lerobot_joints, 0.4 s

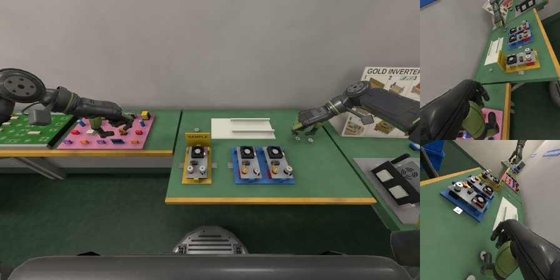R joints 92 57 -107 57 138 -81 -97, 505 -393 42, 0 2 -100, 2 100 2, 16, tips 17 25 107, 17 69 108, 7 43 74, -10 41 66, -21 39 60. L joints 80 79 -68 110 108 -68 -25, 421 302 148, 0 0 -100, -57 82 0, 15, tips 17 -26 106, 17 -68 108, 6 -44 74, -10 -40 66, -21 -39 60. Torso joints 335. Base. Head 0 50. Camera 99 0 496, 64 0 -77, 0 -100 0
{"right_j1.pos": 92.5, "right_j2.pos": 57.0, "right_j3.pos": -106.8, "right_j4.pos": 56.9, "right_j5.pos": 137.8, "right_j6.pos": -80.8, "right_j7.pos": -97.3, "right_grip.pos": 17, "right_thumb_x.pos": 16.8, "right_thumb_y.pos": 24.8, "right_thumb_z.pos": 106.5, "right_index_x.pos": 17.2, "right_index_y.pos": 68.7, "right_index_z.pos": 108.1, "right_middle_x.pos": 6.7, "right_middle_y.pos": 43.2, "right_middle_z.pos": 73.7, "right_ring_x.pos": -9.6, "right_ring_y.pos": 40.6, "right_ring_z.pos": 65.6, "right_little_x.pos": -21.4, "right_little_y.pos": 39.3, "right_little_z.pos": 59.6, "left_j1.pos": 79.6, "left_j2.pos": 79.3, "left_j3.pos": -67.7, "left_j4.pos": 110.5, "left_j5.pos": 107.9, "left_j6.pos": -68.3, "left_j7.pos": -25.5, "left_grip.pos": 15, "left_thumb_x.pos": 17.1, "left_thumb_y.pos": -26.1, "left_thumb_z.pos": 106.2, "left_index_x.pos": 17.3, "left_index_y.pos": -67.9, "left_index_z.pos": 107.6, "left_middle_x.pos": 6.4, "left_middle_y.pos": -43.5, "left_middle_z.pos": 73.7, "left_ring_x.pos": -9.8, "left_ring_y.pos": -40.4, "left_ring_z.pos": 66.3, "left_little_x.pos": -21.3, "left_little_y.pos": -39.2, "left_little_z.pos": 59.7, "t1.pos": 335.3, "forward.pos": 0.0, "left.pos": 0.0, "turn_left.pos": 0.0, "pan.pos": -0.1, "tilt.pos": 50.0}

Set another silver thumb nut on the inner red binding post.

{"right_j1.pos": 90.2, "right_j2.pos": 53.1, "right_j3.pos": -106.1, "right_j4.pos": 49.5, "right_j5.pos": 137.8, "right_j6.pos": -83.1, "right_j7.pos": -100.9, "right_grip.pos": 17, "right_thumb_x.pos": 16.7, "right_thumb_y.pos": 24.7, "right_thumb_z.pos": 106.5, "right_index_x.pos": 17.2, "right_index_y.pos": 68.8, "right_index_z.pos": 108.0, "right_middle_x.pos": 6.7, "right_middle_y.pos": 43.2, "right_middle_z.pos": 73.8, "right_ring_x.pos": -9.6, "right_ring_y.pos": 40.7, "right_ring_z.pos": 65.4, "right_little_x.pos": -21.1, "right_little_y.pos": 39.3, "right_little_z.pos": 58.8, "left_j1.pos": 79.6, "left_j2.pos": 79.4, "left_j3.pos": -67.7, "left_j4.pos": 110.6, "left_j5.pos": 107.9, "left_j6.pos": -68.3, "left_j7.pos": -25.5, "left_grip.pos": 16, "left_thumb_x.pos": 17.0, "left_thumb_y.pos": -26.0, "left_thumb_z.pos": 106.2, "left_index_x.pos": 17.0, "left_index_y.pos": -68.2, "left_index_z.pos": 108.1, "left_middle_x.pos": 6.4, "left_middle_y.pos": -43.6, "left_middle_z.pos": 73.6, "left_ring_x.pos": -9.8, "left_ring_y.pos": -40.5, "left_ring_z.pos": 66.3, "left_little_x.pos": -20.8, "left_little_y.pos": -39.0, "left_little_z.pos": 59.2, "t1.pos": 335.4, "forward.pos": 0.0, "left.pos": -0.1, "turn_left.pos": 0.0, "pan.pos": -0.1, "tilt.pos": 50.0}
